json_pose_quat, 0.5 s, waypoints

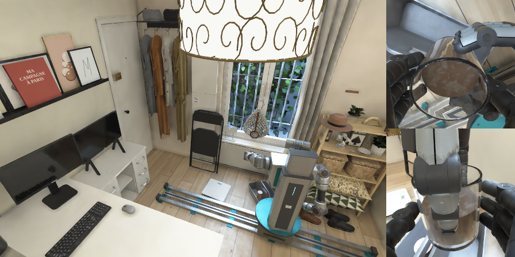R 393 0 335, 70 71 -9, 71 -70 0, 74, tips 0 -48 145, 23 44 147, 0 44 147, -23 44 146. L 405 14 350, 0 0 -100, -71 -70 0, 72, tips 0 45 145, 23 -40 147, 0 -45 147, -23 -39 146. Base. Camera -1487 519 2060, 84 20 -51, 23 -97 -1
{"right": {"position": [0.393, 0.000, 0.335], "rotation": [0.259, -0.682, -0.284, -0.622], "gripper": 0.074, "thumb": [0.000, -0.048, 0.145], "index": [0.023, 0.044, 0.147], "middle": [0.000, 0.044, 0.147], "ring": [-0.023, 0.044, 0.146]}, "left": {"position": [0.405, 0.014, 0.350], "rotation": [0.001, -0.923, 0.384, 0.002], "gripper": 0.072, "thumb": [0.000, 0.045, 0.145], "index": [0.023, -0.040, 0.147], "middle": [0.000, -0.045, 0.147], "ring": [-0.023, -0.039, 0.146]}, "base": [0.000, 0.000, 0.000]}

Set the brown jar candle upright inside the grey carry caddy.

{"right": {"position": [0.344, -0.053, 0.345], "rotation": [0.260, -0.682, -0.284, -0.622], "gripper": 0.100, "thumb": [0.000, -0.060, 0.145], "index": [0.023, 0.058, 0.147], "middle": [0.000, 0.058, 0.147], "ring": [-0.023, 0.058, 0.146]}, "left": {"position": [0.408, 0.018, 0.348], "rotation": [0.001, -0.912, 0.411, 0.002], "gripper": 0.058, "thumb": [0.000, 0.013, 0.138], "index": [0.023, -0.022, 0.144], "middle": [0.000, -0.026, 0.145], "ring": [-0.023, -0.020, 0.143]}}
